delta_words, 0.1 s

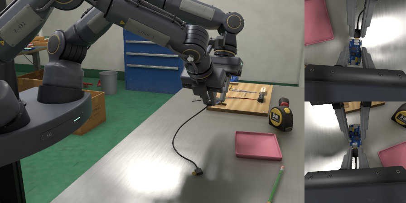R 162 282 907, 30 79 54, 87 1 -49, 14. L 188 284 949, -22 90 -38, -86 0 51, 29. Camera 1179, 0 30 95, 100 1 0

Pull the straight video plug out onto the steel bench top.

R left 7 down 1 near 14 tipnear 1 tipleft 1 close 14 L right 4 away 6 tipaway 1 ccw 1 tipright 1 close 29
